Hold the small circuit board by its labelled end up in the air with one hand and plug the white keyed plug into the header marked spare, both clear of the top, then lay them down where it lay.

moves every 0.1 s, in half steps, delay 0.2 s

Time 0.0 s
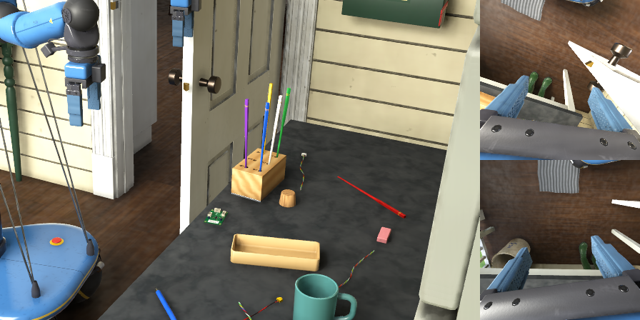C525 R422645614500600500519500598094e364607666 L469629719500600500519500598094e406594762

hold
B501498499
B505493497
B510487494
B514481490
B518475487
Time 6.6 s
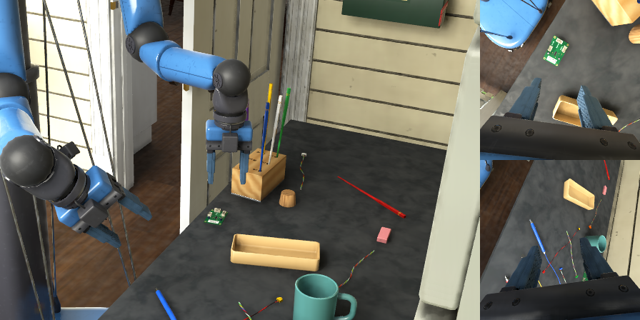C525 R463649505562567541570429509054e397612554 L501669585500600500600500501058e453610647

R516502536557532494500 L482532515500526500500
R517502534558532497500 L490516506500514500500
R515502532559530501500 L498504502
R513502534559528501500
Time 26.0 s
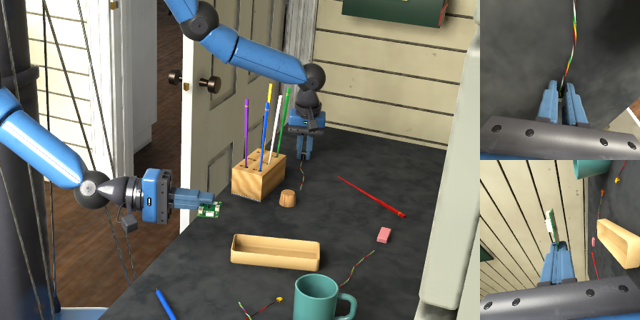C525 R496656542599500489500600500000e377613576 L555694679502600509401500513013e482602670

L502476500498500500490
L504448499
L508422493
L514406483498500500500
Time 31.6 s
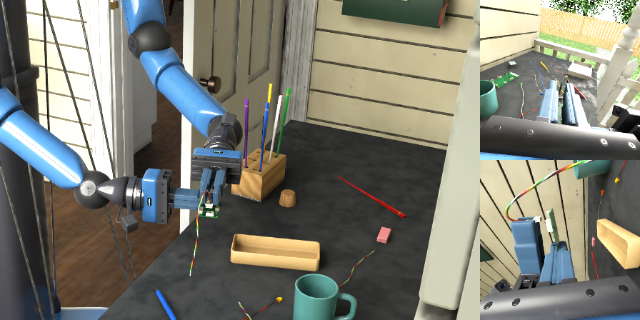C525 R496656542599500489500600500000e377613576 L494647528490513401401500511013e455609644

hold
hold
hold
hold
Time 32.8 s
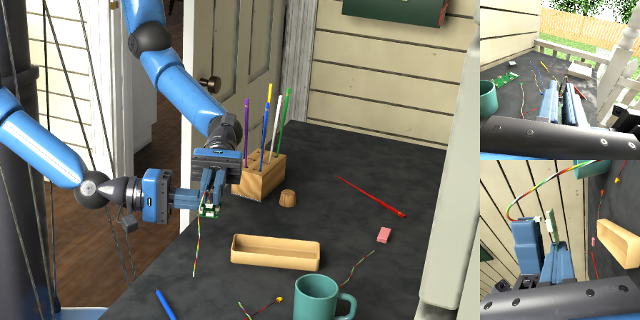C525 R496656542599500489500600500000e377613576 L494647528490513401401500511013e455609644

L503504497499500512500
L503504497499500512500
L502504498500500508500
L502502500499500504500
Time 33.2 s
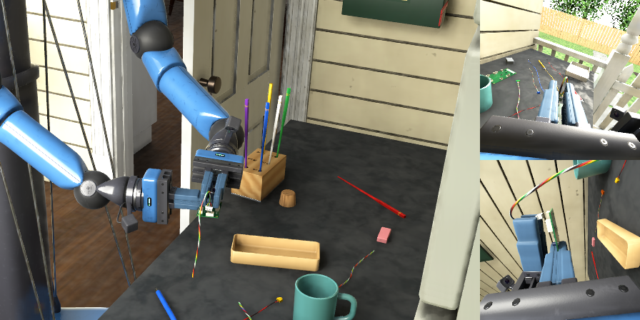C525 R496656542599500489500600500000e377613576 L495648527488512401401491511013e456608643

hold
hold
hold
hold
L498500498506500499500
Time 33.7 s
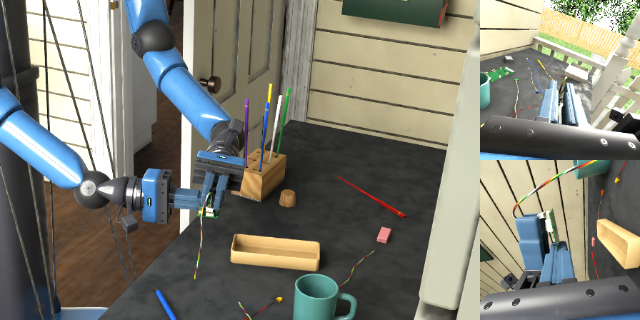C525 R496656542599500489500600500000e377613576 L495649527488512401401488511013e457608642

L498500498515502499500
L500500500515502499500
L500500500513502499500
L500500500
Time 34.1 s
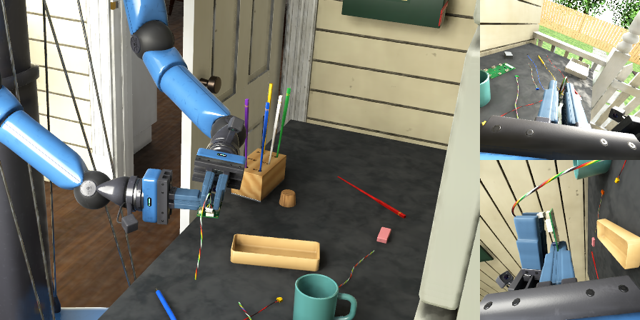C525 R496656542599500489500600500000e377613576 L495649527487518402401488511013e457608642

hold
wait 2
L502500500
L502502500
L500504500
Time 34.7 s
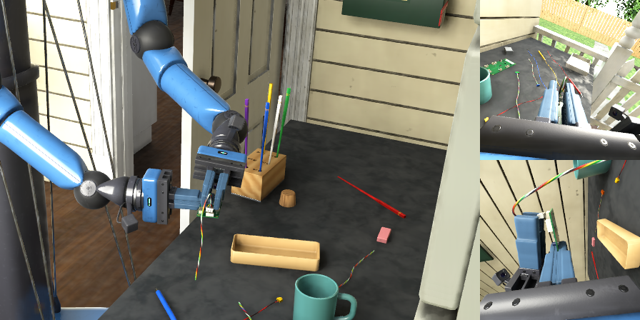C525 R496656542599500489500600500000e377613576 L495649527487522403401488511013e456608643

hold
L500504500
hold
L502502500
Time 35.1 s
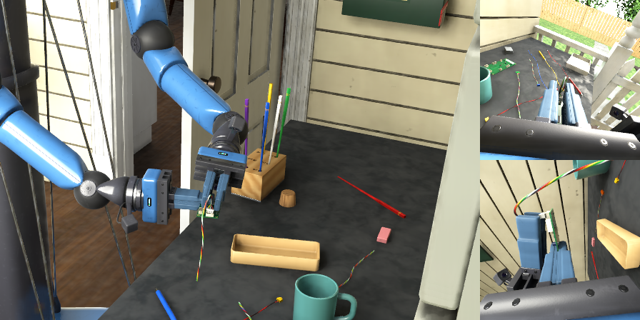C525 R496656542599500488500600500000e377613576 L495649527487522403401488511013e457608642

L502502498500498498500
L502502498501498494500
L500502500500500490500
L498504500499500485500
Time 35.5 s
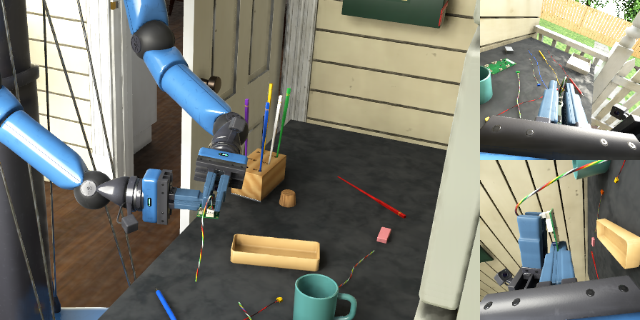C525 R496656542599500489500600501000e377613576 L495650527487522403401488511013e457608642

L498506502500500484500
L496506501499500485500
L498508500504500493500
L498510498508500500500
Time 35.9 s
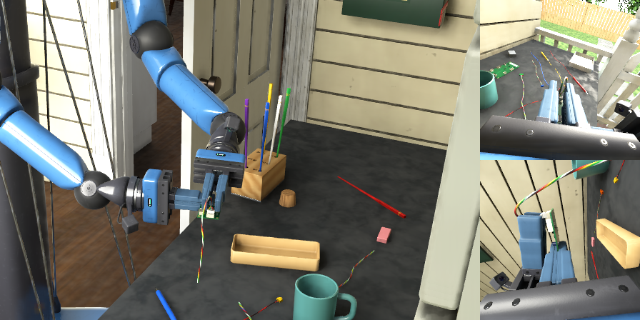C525 R496656542599501489499600501000e377613576 L495650527489523403401498511013e456608643

L500510498508500500500
L498512500506500499500
L498512500506500499500
L498514500508500500500
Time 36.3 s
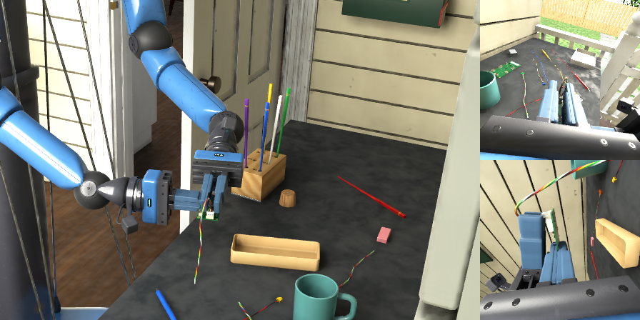C525 R496657542599501489499600502000e377613576 L495651527489526404401500511013e455608643

L500514500508498500500
L500514500506498499500
L500514500504500499500
L500510500
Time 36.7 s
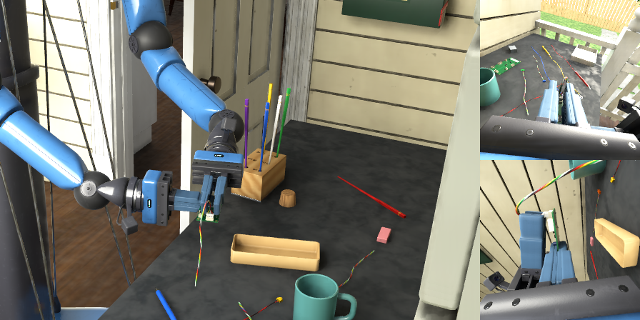C525 R496657542599502489498600502001e377613576 L495652527490529405401500511013e455608643

L500504500498500500500
L500498502494498501500
L500494502492498500500
L498494502492500500500
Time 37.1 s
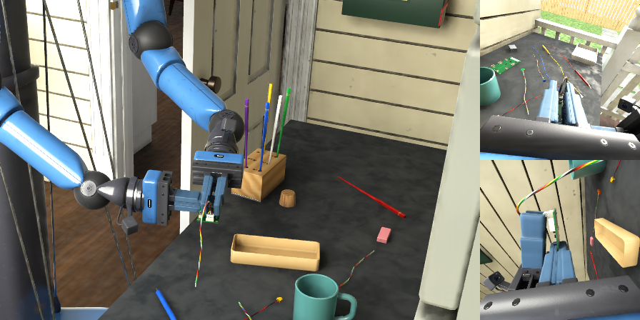C525 R496657542599502489498600502001e377613576 L495652527489529405401500511013e456608643

L498496502494500501500
hold
hold
L500500500502500502500
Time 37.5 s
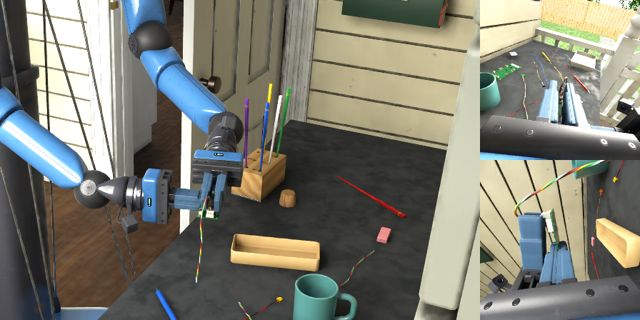C525 R496656542599501489499600501000e377613576 L495650527490523403401500510013e455609643

L500496500501500504500
L500494500502502509500
L500496500501502513500
L500498500501500515500
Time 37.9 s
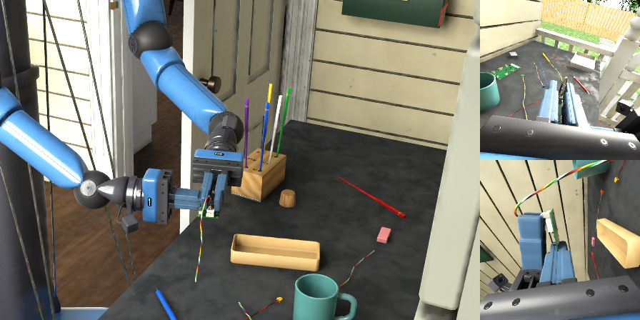C525 R496656542599500489500600501000e377613576 L495650527490523403401499510013e455609643

L500500500501500513500
hold
hold
L500502502
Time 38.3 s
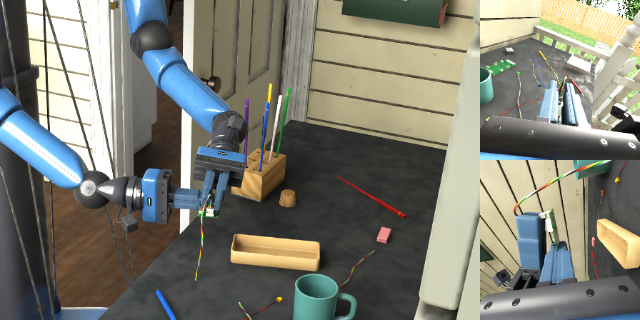C525 R496656542599500489500600500000e377613576 L495649527487522403401489511013e456608643

hold
L500502500
L500502500
L500502500
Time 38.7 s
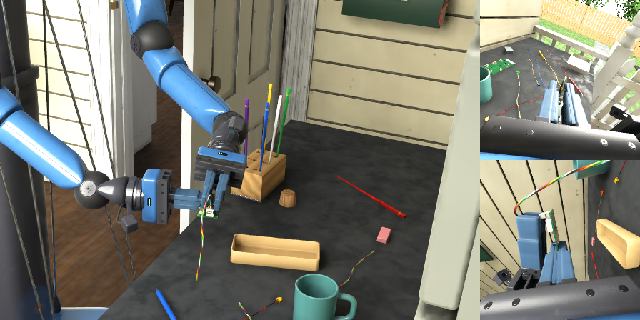C525 R496656542599500489500600500000e377613576 L495649527487522403401488511013e456608642

hold
hold
hold
L500500502498498502500
L500500502494498501500
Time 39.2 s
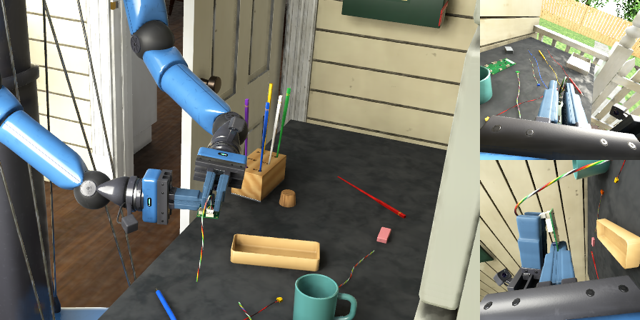C525 R496656542599500489500600500000e377613576 L495650527487522403401488511013e457608642

L500500502492500500500
L500498502492500500500
L500500502496500501500
L500500502
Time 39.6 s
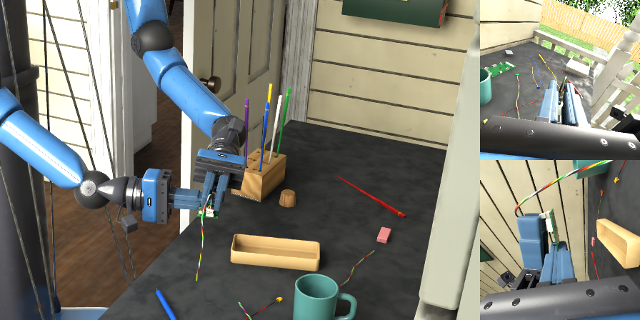C525 R496656542599500489500600500000e377613576 L495649527487517402401488511013e457608642

hold
L502500502
hold
L500502502504500499500
L500502500506500499500
L500502500506500499500
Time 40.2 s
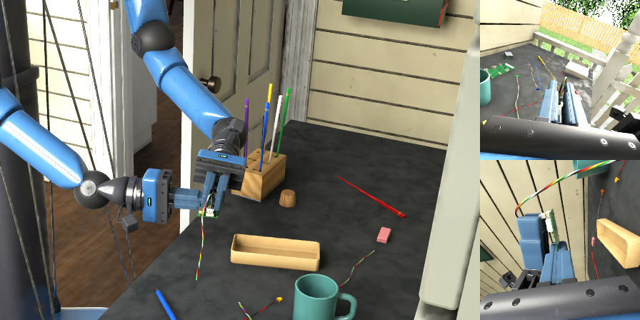C525 R496656542599500489500600500000e377613576 L495649528487516402401488511013e457608642

L502502500504500499500
hold
hold
L500502500502500500500
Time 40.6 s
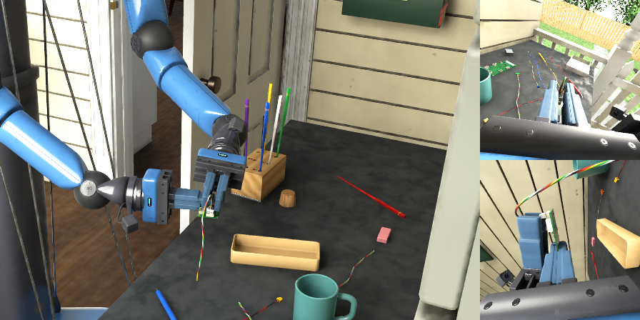C525 R496656542599500489500600500000e377613576 L495650527487519403401488511013e457608642

hold
L502500500504500499500
hold
L502502500502500498500
L502504498503500497500
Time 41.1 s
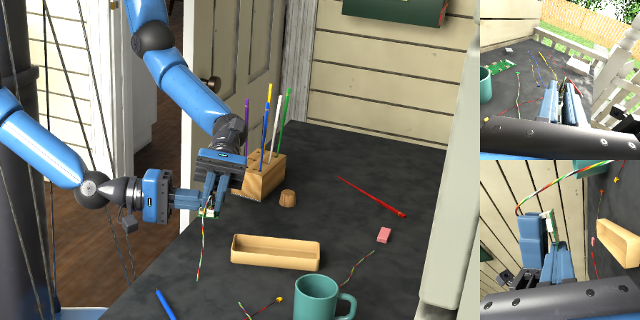C525 R496656542599500489500600500000e377613576 L495650527487521403401488511013e457608642

L502502500501500494500
L500502500499500494500
L500504500499500494500
L498504500501498494500
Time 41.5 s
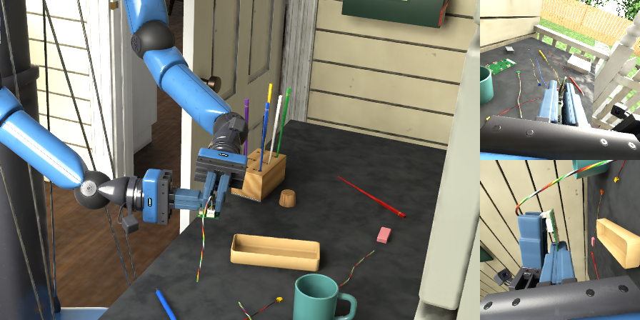C525 R497656542599500489500600501000e377613576 L496650527487522403401491511013e457608642

L500502500501498496500
hold
L500502500500500498500
hold
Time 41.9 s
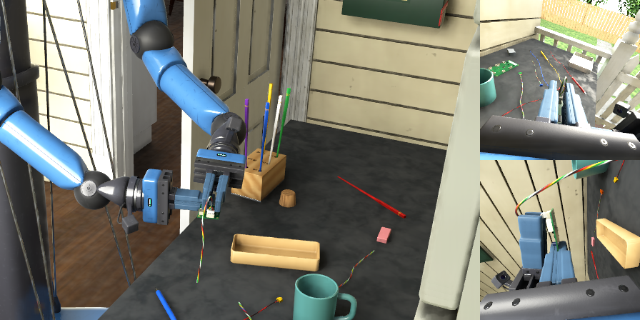C525 R496656542599501489500600501000e377613576 L495650527488522403401493511013e456608643

hold
L500502500501498496500
L498502500500496492500
L498502500499494494500
L500500500500494498500
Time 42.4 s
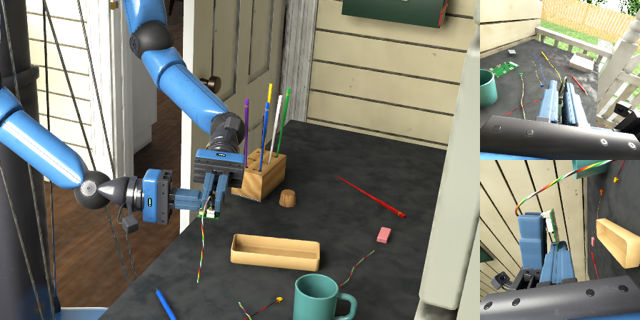C525 R497656542599501489500600501000e377613576 L495650527490523403401496510013e456608643

L498502500500502498500
L498502500501510494500
L498502500501512496500
L500502500500510498500
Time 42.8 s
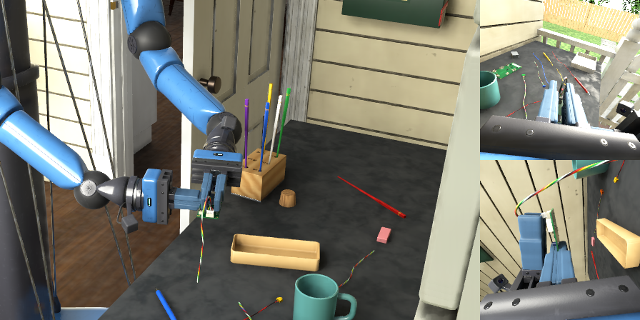C525 R496656542599500489500600501000e377613576 L495650527491522403400499509013e455609644

L498502498500500498500
L498502500501490496500
L496502499501486496500
L498500500500490498500
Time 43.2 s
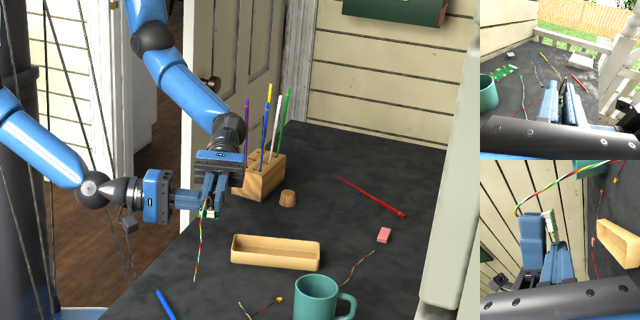C525 R497656541599501489500600501000e377613576 L495650527488523403401501512013e456608642

L498502500500502500500
L498504500500510500500
L498504498500512498500
L498502500500510500500
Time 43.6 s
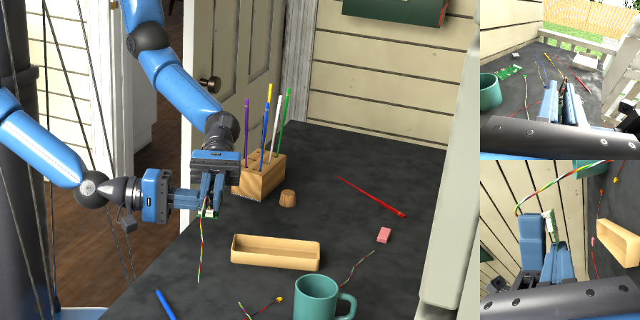C525 R496656542599500489500600501000e377613576 L494650527491523403400502509013e454609644

L498502500500500502500
L498502502502490502500
L498502502502488502500
L498502502500490502500
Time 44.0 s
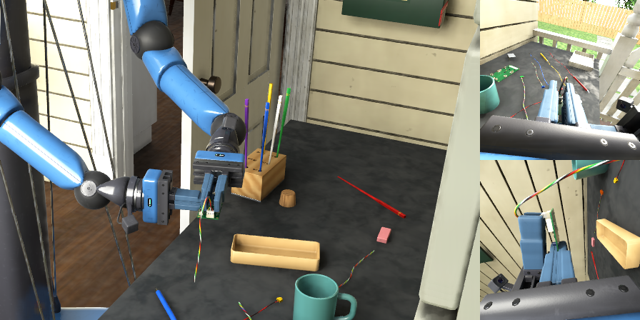C525 R496656541599501488500600501000e377613576 L495650527489522403401502512013e456608643

L498504500502500500500
L500504500502510502500
L500504500502514502500
L500504500502510500500
